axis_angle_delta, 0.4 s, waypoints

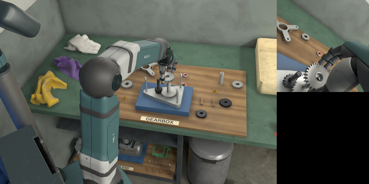R 511 276 156, -2 3 -100, 89 45 0, 57, tips 15 9 124, 24 81 125, 6 82 125. Base. Camera -69 -478 930, 37 64 -67, 83 -55 -7

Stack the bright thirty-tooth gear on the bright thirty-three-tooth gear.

position: 0.4 -0.7 0.0; rotation: -0.23 0.00 -0.97 0.6; gripper: 4.2; thumb: 0.1 1.2 -0.1; index: -0.1 -0.6 -0.1; middle: 0.0 -0.6 -0.1
base: 0.0 0.0 0.0
